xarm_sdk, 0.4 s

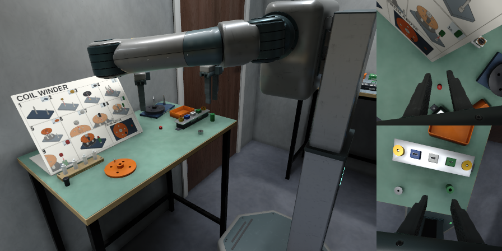R 394 -8 125, 0 0 -100, 1 -100 0, 48. L 614 224 118, 1 0 -100, 77 -63 1, 32. Base. Camera -195 936 514, 55 -71 -43, -80 -60 -3
right.set_servo_cartesian([394.0, -8.4, 125.3, -179.9, -0.2, 0.7])
right.set_gripper_position(320)
left.set_servo_cartesian([613.9, 223.6, 118.1, 179.5, -0.3, 50.8])
left.set_gripper_position(212)
base.move(0.0, 0.0, 0.0)

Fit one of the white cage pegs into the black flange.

right.set_servo_cartesian([394.1, -8.0, 125.2, -180.0, -0.2, 0.7])
left.set_servo_cartesian([581.1, 339.7, 102.0, 179.8, -0.1, 51.3])
base.move(-0.1, 0.0, 0.0)
